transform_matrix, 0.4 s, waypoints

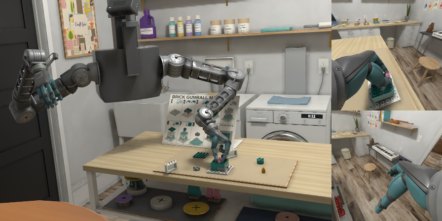R 380 -382 393, 11 41 -91, 97 -26 0, 96, tips 15 -12 123, 21 106 124, 4 106 125, -13 107 122. L 516 264 73, 39 -35 -85, -70 -72 -2, 3, tips 15 -34 124, 16 -59 125, 7 -46 63, -10 -42 56. Base. Camera 1935 -416 645, -93 29 -21, 31 95 -7
right matrix: 0.232 0.967 0.107 0.380 0.877 -0.256 0.406 -0.382 0.420 -0.001 -0.908 0.393; gripper: 0.096; thumb: 0.015 -0.012 0.123; index: 0.021 0.106 0.124; middle: 0.004 0.106 0.125; ring: -0.013 0.107 0.122
left matrix: 0.601 -0.696 0.393 0.516 -0.601 -0.718 -0.352 0.264 0.527 -0.025 -0.850 0.073; gripper: 0.003; thumb: 0.015 -0.034 0.124; index: 0.016 -0.059 0.125; middle: 0.007 -0.046 0.063; ring: -0.010 -0.042 0.056
base: 0.000 0.000 0.000

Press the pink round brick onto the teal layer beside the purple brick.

right matrix: 0.233 0.967 0.106 0.380 0.877 -0.256 0.406 -0.383 0.420 -0.001 -0.908 0.393
left matrix: 0.601 -0.696 0.392 0.515 -0.601 -0.717 -0.352 0.262 0.527 -0.024 -0.850 0.072; gripper: 0.000; thumb: 0.015 -0.035 0.124; index: 0.016 -0.058 0.125
